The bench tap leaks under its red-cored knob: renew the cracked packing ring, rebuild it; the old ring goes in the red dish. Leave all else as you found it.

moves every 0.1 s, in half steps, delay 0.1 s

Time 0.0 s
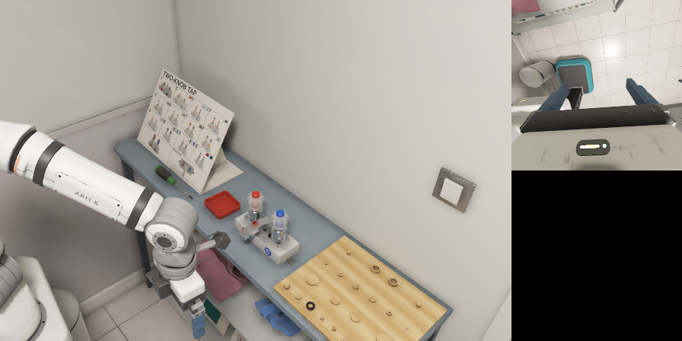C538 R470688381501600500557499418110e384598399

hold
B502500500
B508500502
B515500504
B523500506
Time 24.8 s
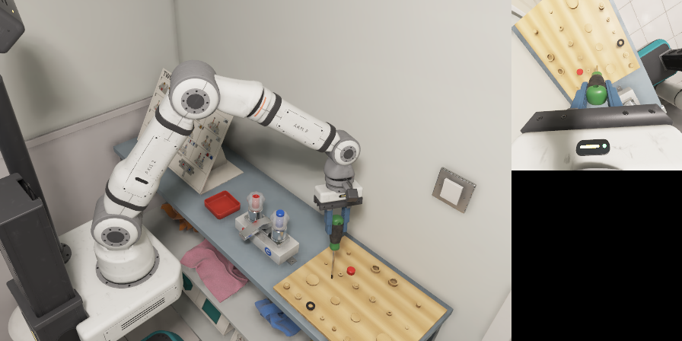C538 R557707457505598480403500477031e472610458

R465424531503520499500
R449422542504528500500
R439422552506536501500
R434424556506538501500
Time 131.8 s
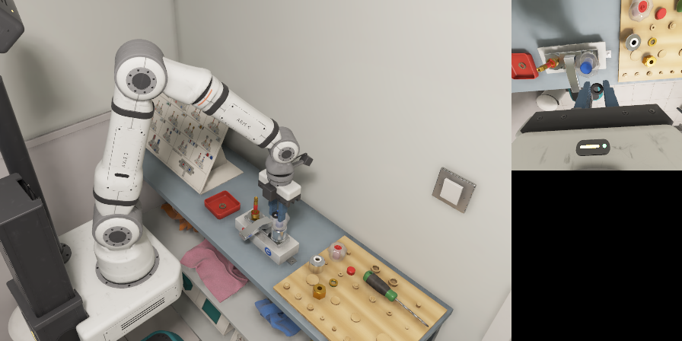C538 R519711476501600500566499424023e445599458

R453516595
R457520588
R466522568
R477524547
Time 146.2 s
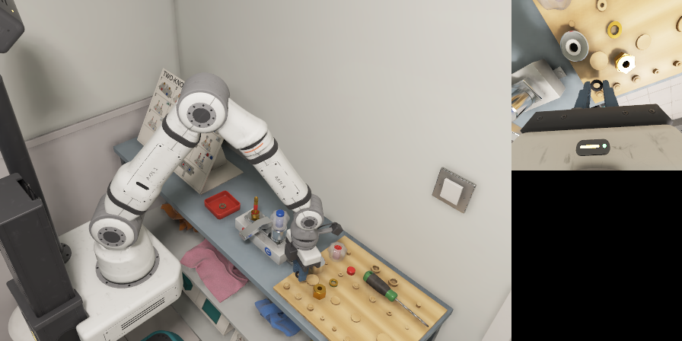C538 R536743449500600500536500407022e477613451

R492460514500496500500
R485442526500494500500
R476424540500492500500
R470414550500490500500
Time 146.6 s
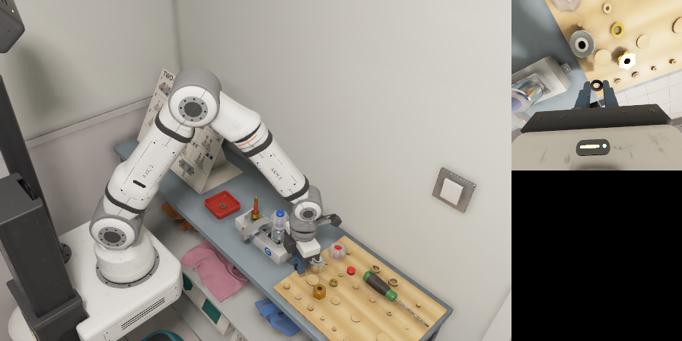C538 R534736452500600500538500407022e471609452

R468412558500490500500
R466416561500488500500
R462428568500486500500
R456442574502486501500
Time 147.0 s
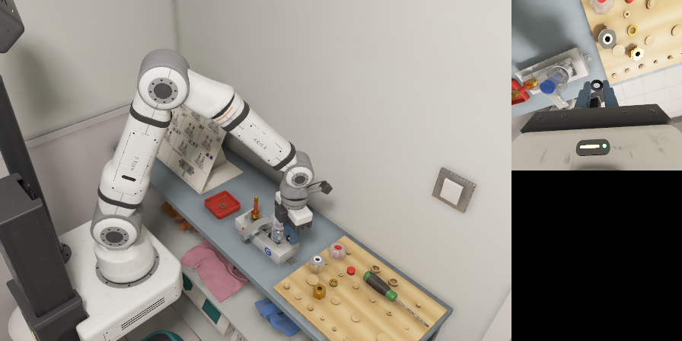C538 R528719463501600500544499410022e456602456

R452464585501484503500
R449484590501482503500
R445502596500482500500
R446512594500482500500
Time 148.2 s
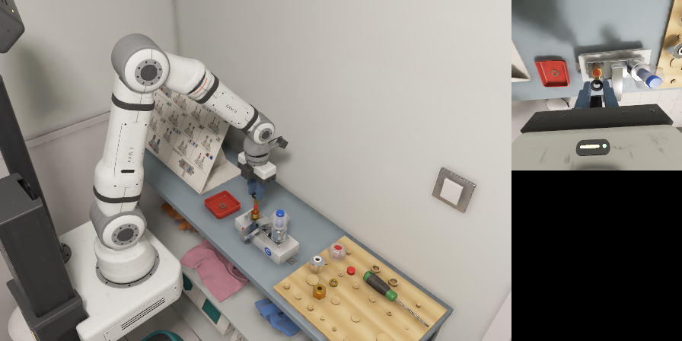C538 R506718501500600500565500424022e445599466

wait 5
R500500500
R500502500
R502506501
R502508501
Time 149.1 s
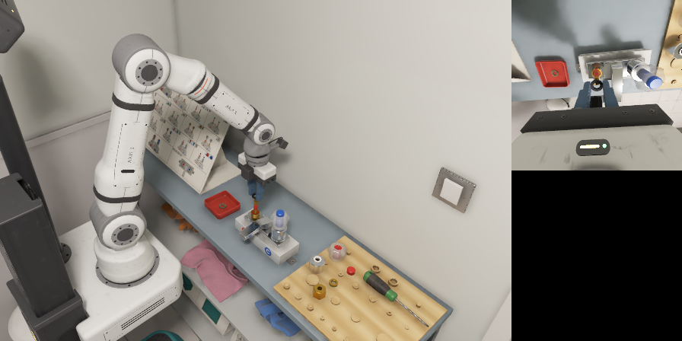C538 R506719501500600500565500424022e445599466

R500510500
R498510499
R498510499
R500508500
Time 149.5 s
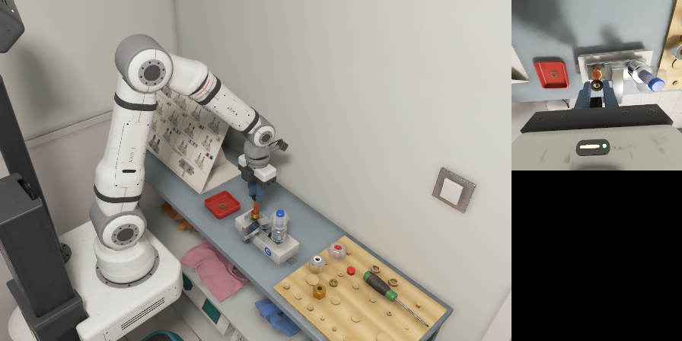C538 R506720501500600500565500424022e446600467

hold
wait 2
R500500500
R500504500
R500510500
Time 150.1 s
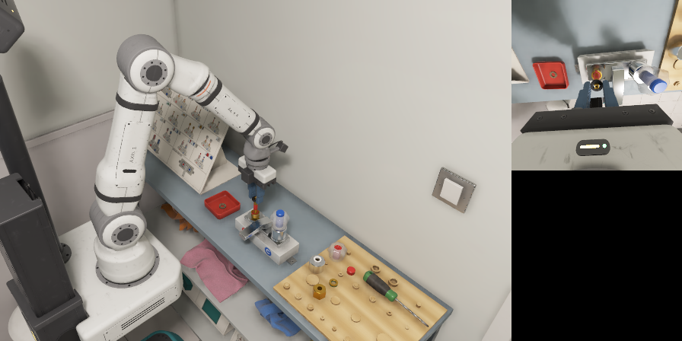C538 R506721501500600500565500424022e447600467

R498516499
R498524499
R500530500
R500536500
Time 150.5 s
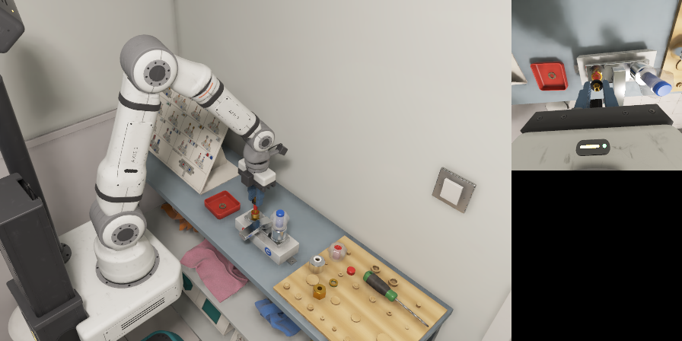C538 R506724501500600500565500424022e449601468

R500538500
R498534499
R501526498
R501514498
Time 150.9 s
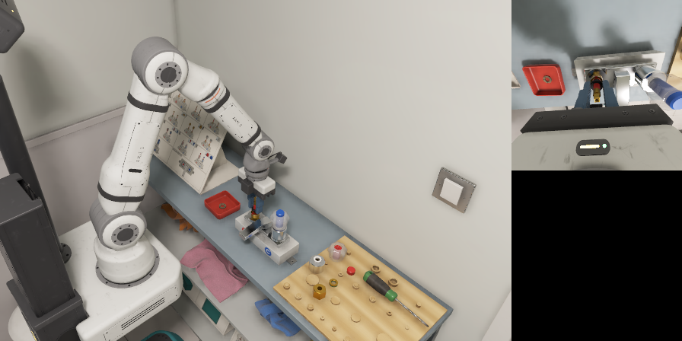C538 R506732501500600500565500424022e454603471

R500506500
R500502500
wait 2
R500500500500500500512
hold
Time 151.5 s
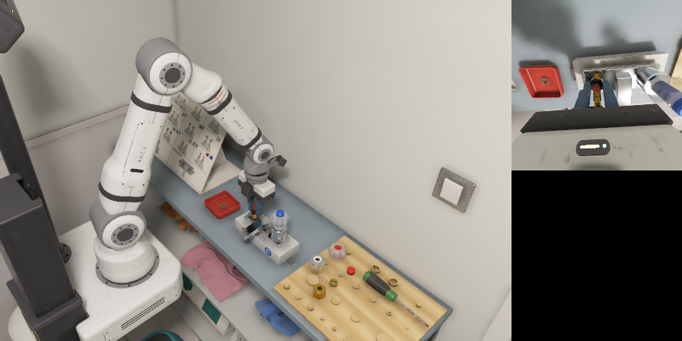C538 R506734501500600500565500424022e455604472

hold
hold
R500500500
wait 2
R500488500
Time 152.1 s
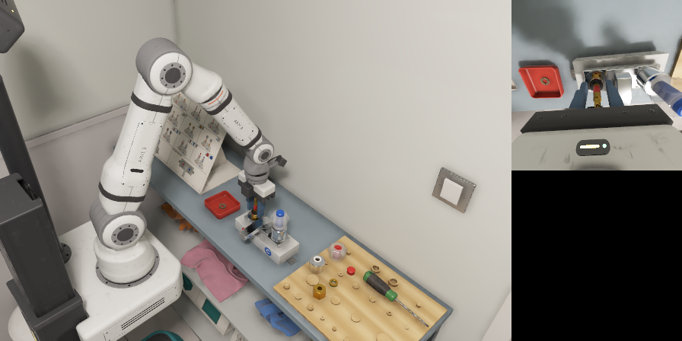C538 R506734501500600500565500424034e455604472

R500472500
R501446498
R502428497
R514418488
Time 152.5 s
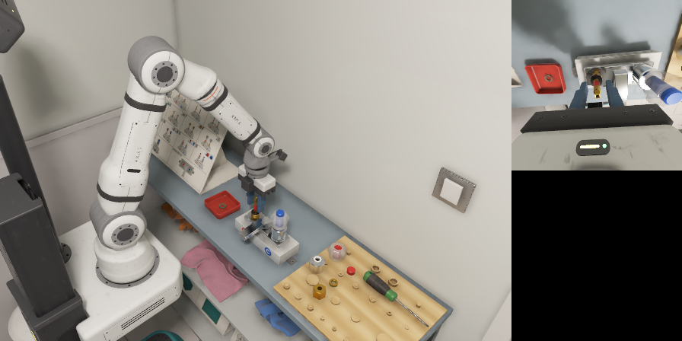C538 R506727501500600500565500424034e451602470

R528420472
R549438452
R566458437
R576480427
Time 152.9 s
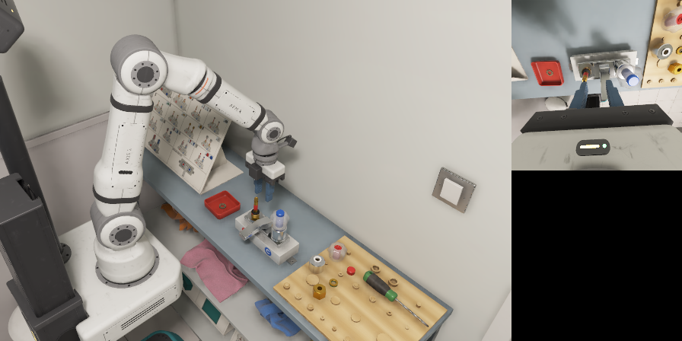C538 R513712494500600500565500424034e444599463

R582492421
R583504419
R580516420
R577534425
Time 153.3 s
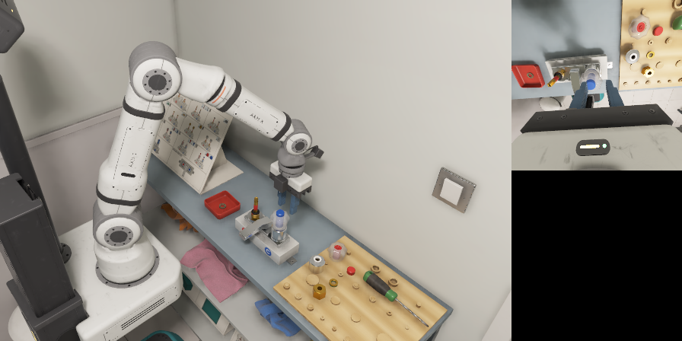C538 R529711478500600500565501424034e453601460

R572552429
R568566433
R564576436
R563580437
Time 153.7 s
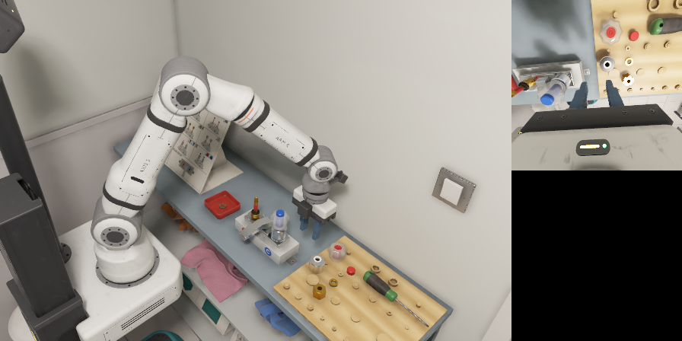C538 R544721464499600500565501424034e467607457

R562580439
R558574446
R549564452
R534546467
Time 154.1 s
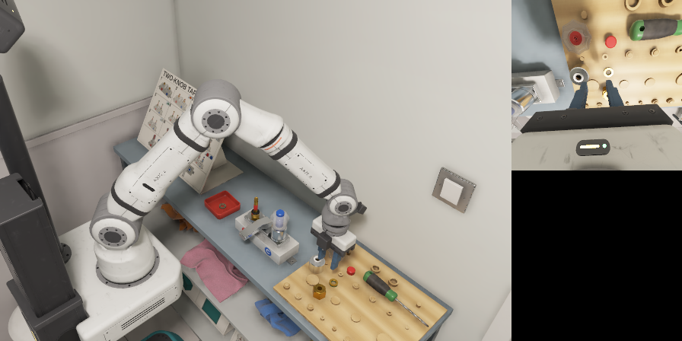C538 R554735454499600500565501424034e483617453

R522528478
R511512490
hold
hold
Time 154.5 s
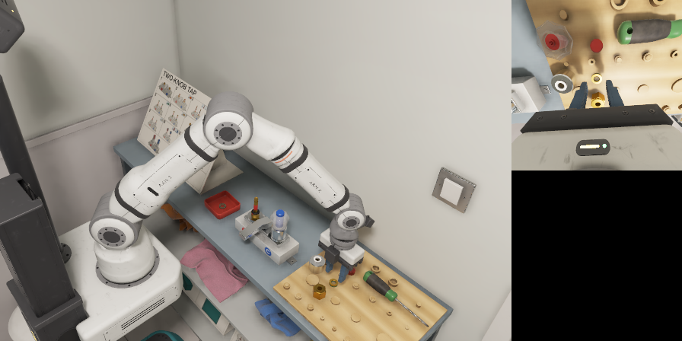C538 R560742448500600500565500424034e490623450

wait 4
R500504500
R500512500
R500522500
R499530502
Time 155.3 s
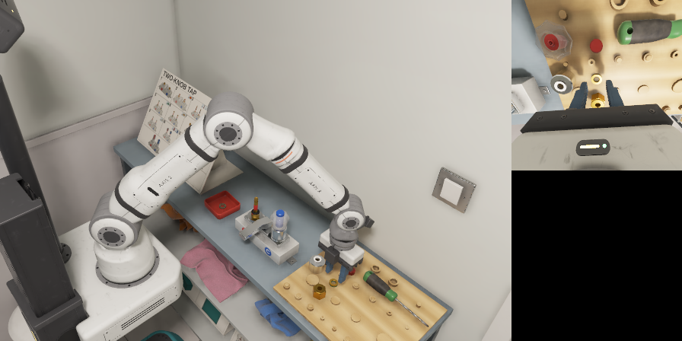C538 R560743448500600500565500424034e490623450

R497534501
R500532500
R498522499
R500512500
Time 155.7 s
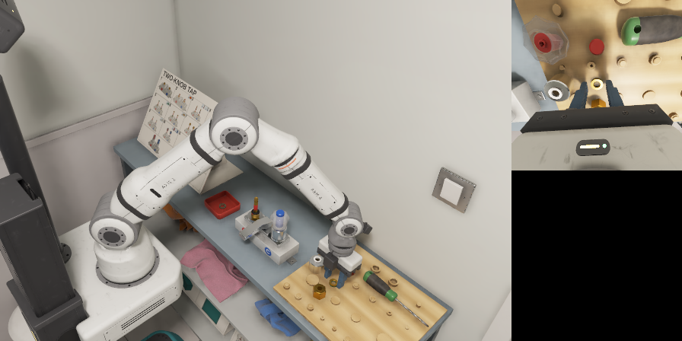C538 R560749448500600500565500424034e493626450

hold
hold
R500498500500500500466
hold
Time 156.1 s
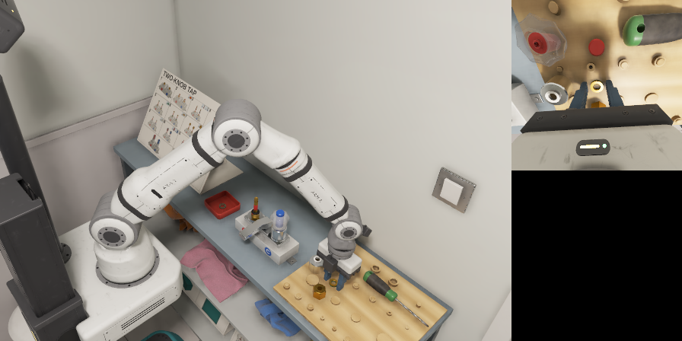C538 R560751448500600500565500424034e494627450

hold
hold
hold
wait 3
R500492500
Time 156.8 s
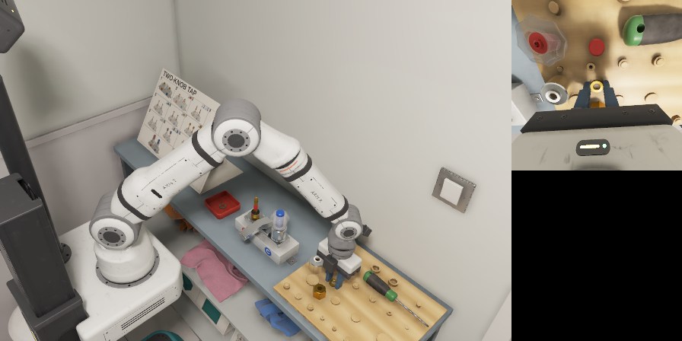C538 R560751448500600500565500424023e494627450

R500480500
R496460502
R490444508
R477430523
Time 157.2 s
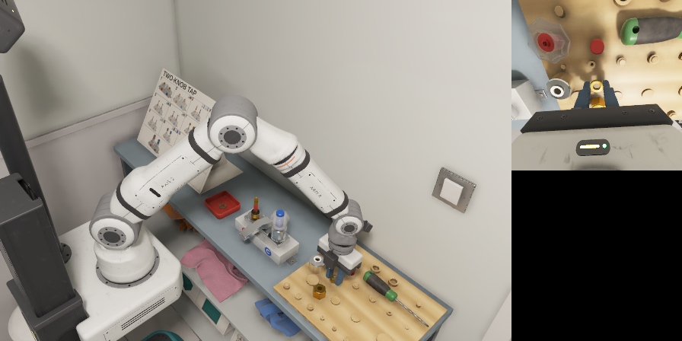C538 R559745449500600500565500424023e492625450

R464424537
R449422551
R436426560
R431428566
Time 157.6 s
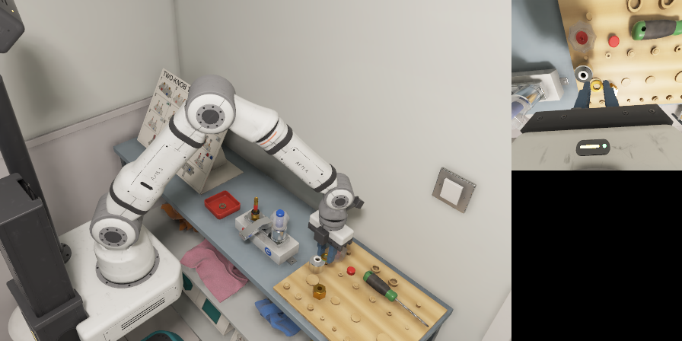C538 R551730457500600500565499424023e480615454

R431428569
R431432569
R430438570
R425452574
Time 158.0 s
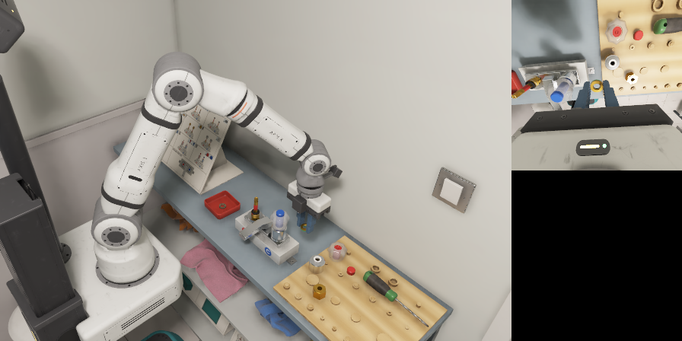C538 R537716471501600500565499424023e464606458

R422466577
R417486581
R417502581
R421516578
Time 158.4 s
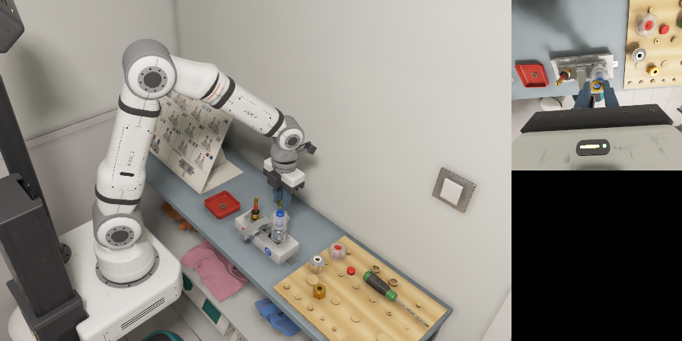C538 R521711486500600500565499424023e450600461

R427524573
R443526557
R460526539
R481520521
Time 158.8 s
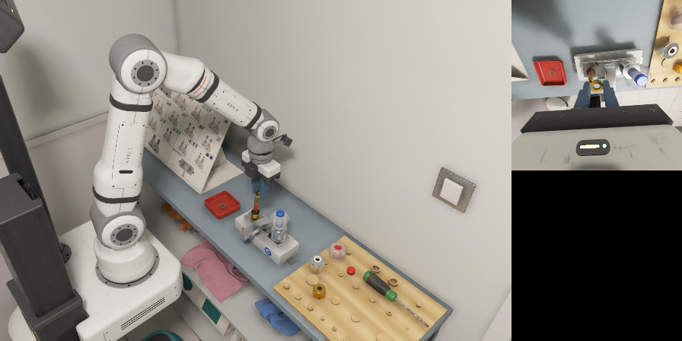C538 R508715499500600500565500424023e444599464

R492514509
hold
R500502500
hold
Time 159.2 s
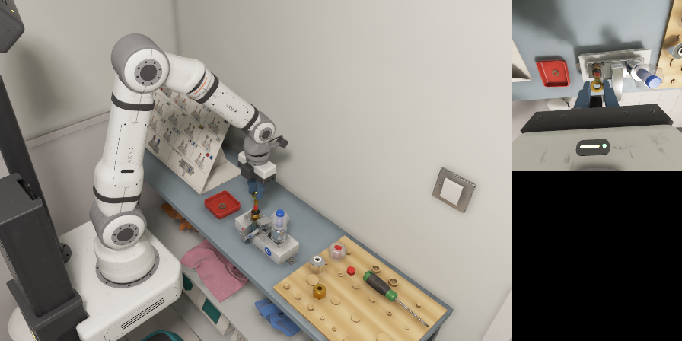C538 R506718501500600500565500424023e444599466

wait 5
R501502498
R501504498
R501506498
R503506499
R503508499
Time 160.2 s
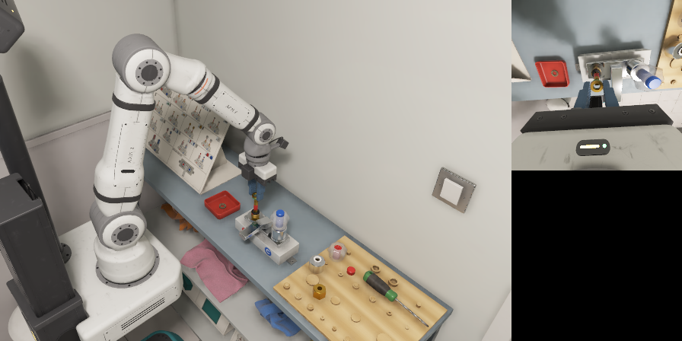C538 R506718501500600500565500424023e445599466

R500508500
R498510499
R498510499
R500508500
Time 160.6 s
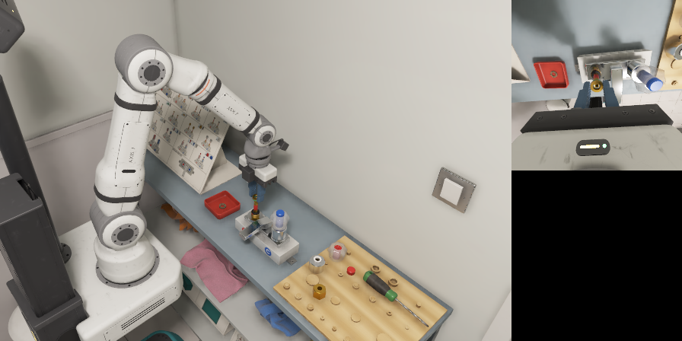C538 R506720501500600500565500424023e446600466

hold
hold
R500500500
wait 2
R500502500
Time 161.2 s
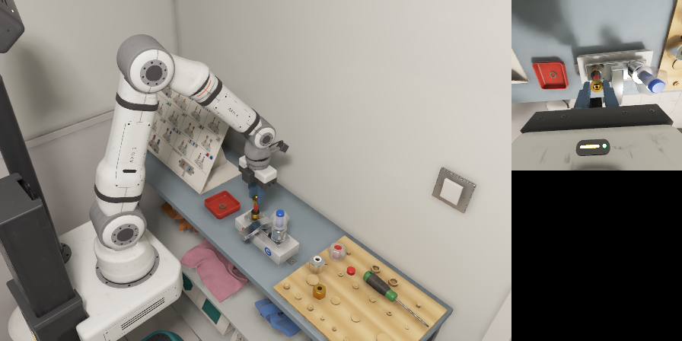C538 R506721501500600500565500424023e447600467

R500506500
R498512499
R497520501
R497530501
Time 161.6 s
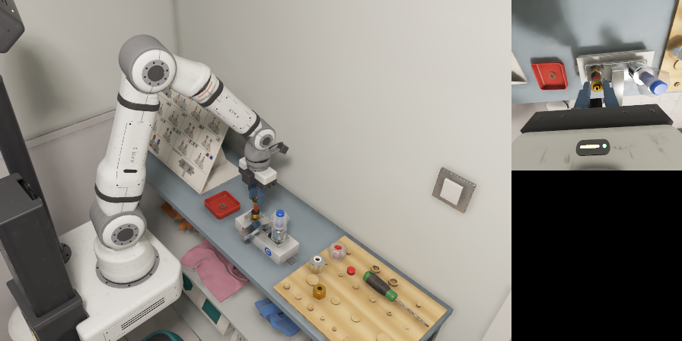C538 R506723501500600500565500424023e448600467

R499538502
R500538500
R500534500
R498524499
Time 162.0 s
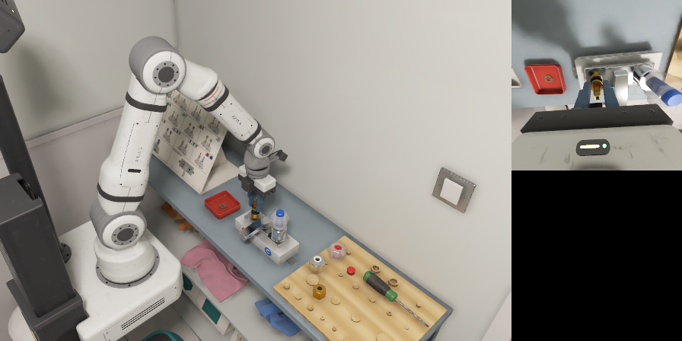C538 R506730501500600500565500424023e452602470

R500512500
R500504500
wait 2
R500502500500500500511
hold
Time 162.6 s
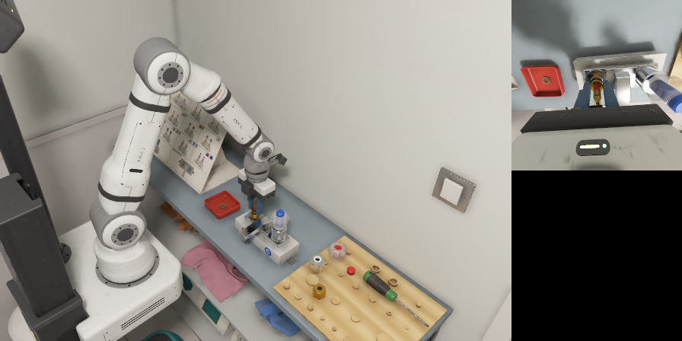C538 R506733501500600500565500424023e454603471

hold
hold
hold
hold
hold
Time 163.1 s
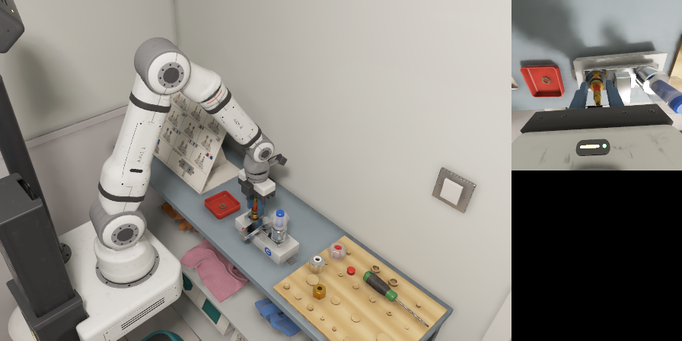C538 R506733501500600500565500424034e454603471

hold
R500488500
R500472500
R501448498
R503430495500498500500
R510420483500492500500
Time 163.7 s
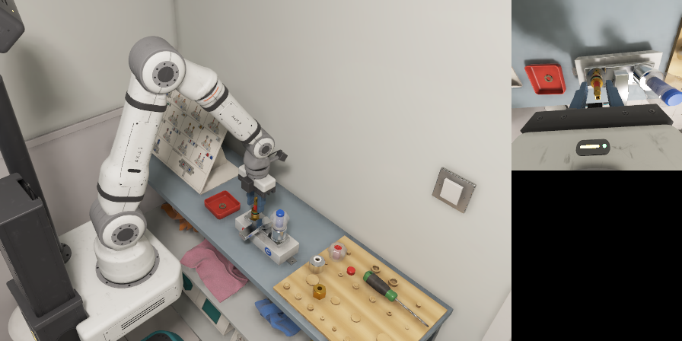C538 R506728501500600500565500424034e451602469

R522424467500486500512
R538442444500478500500
R553462427500472500500
R560482415499466502500
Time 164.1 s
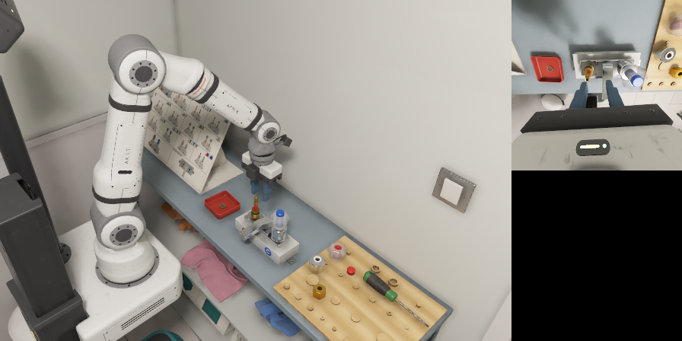C538 R510713495500600501572500430037e443599463

R563494410499464502500
R564508408498464499500
R562520407498464499500
R559536412498466499500
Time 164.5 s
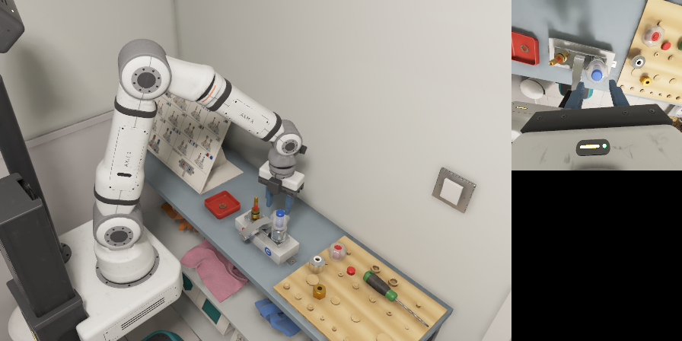C538 R523711477500600500586501450046e449600459

R556550417500466500500
R553562422500468500500
R552570424499470497500
R551574426499472497500
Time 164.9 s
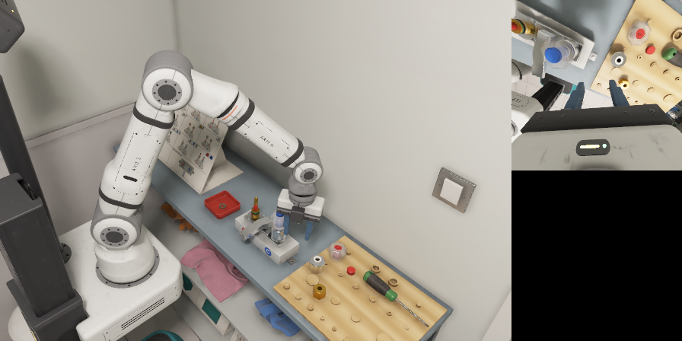C538 R534720460499600501596501471046e462604455

R550574427498472499500
R546568434500474500500
R538560444500478500500
R526544460499484497500
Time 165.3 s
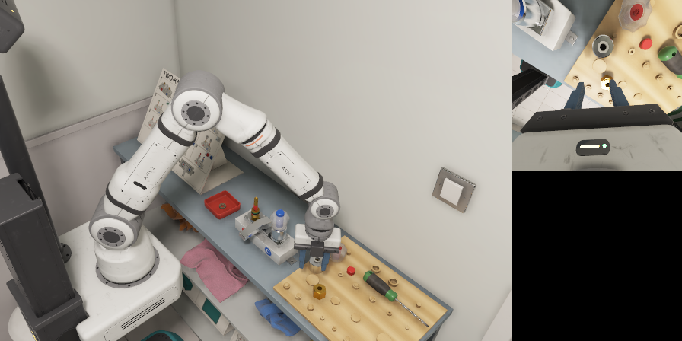C538 R544734446499600500600501490046e476612449

R518528474499490497500
R507512488498494499500
hold
hold
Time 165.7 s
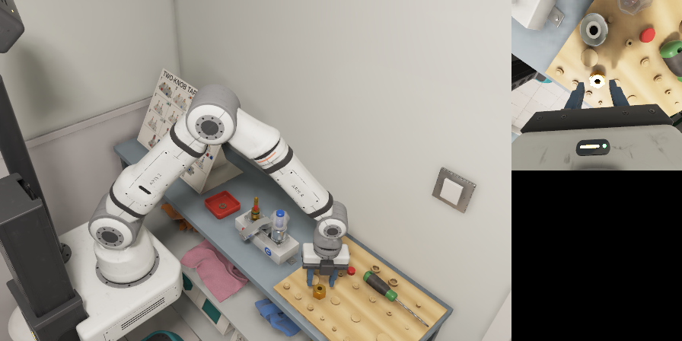C538 R548740439500600500600500499046e482617446

hold
hold
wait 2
R500504500
R502510501
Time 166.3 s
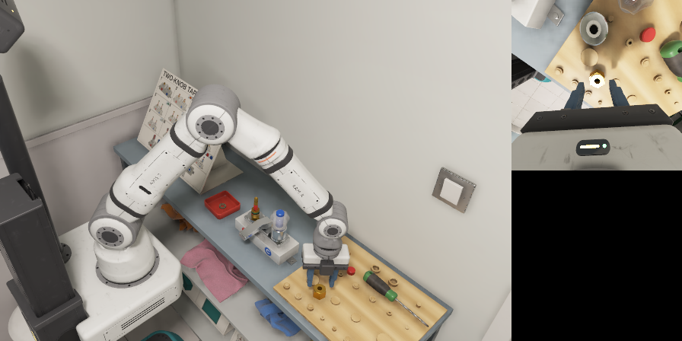C538 R548740439500600500600500499046e482617446

R502520501
R501526498
R501530498
R501526498
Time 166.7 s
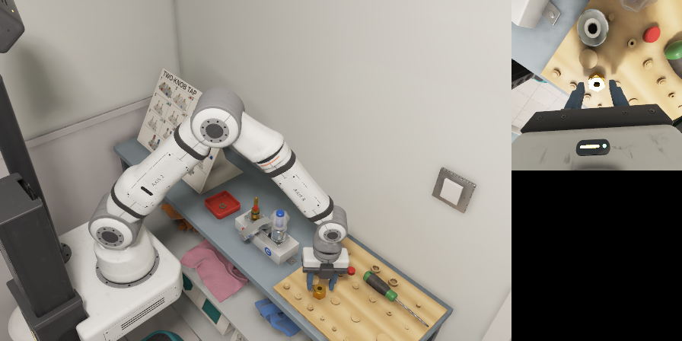C538 R549744439500600500600500499046e484619446

R500518500
R499510502
R500502500
R500500500
